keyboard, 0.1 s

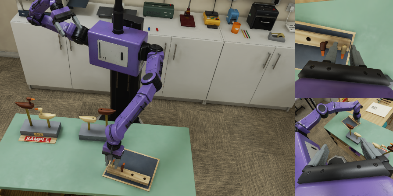R -333 732 1284, 58 59 -56, -70 2 -71, 94. L -74 1174 778, -5 98 -17, -96 1 29, 38. Base. Camera 2015, 6 67 74, 100 -9 0

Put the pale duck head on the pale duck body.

L> x38
